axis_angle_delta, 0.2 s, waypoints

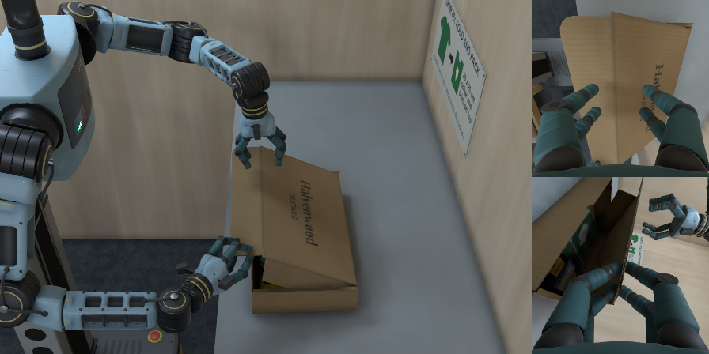R 457 -172 184, 59 81 -8, -15 20 97, 0, tips 19 -3 129, 19 11 130, -19 3 127, -19 -11 132. L 502 76 237, 11 0 -99, 99 0 11, 57, tips 18 36 131, 19 -36 131, -19 -36 131, -19 37 131. Base. Camera 515 -1126 1222, 0 75 -66, 100 -1 -1

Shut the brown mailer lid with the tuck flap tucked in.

right position: 0.4 0.0 -0.8; rotation: -0.31 -0.94 -0.14 10.6; thumb: 0.0 0.7 -0.4; index: 0.0 -2.4 -1.2; middle: 0.0 -1.1 -0.6; ring: 0.0 2.8 -1.6
left position: 0.1 0.0 -1.3; rotation: -0.89 -0.40 0.23 0.1; gripper: 5.7; thumb: 0.0 0.0 0.0; index: 0.0 0.0 0.0; middle: 0.0 0.0 0.0
base: 0.0 0.0 0.0
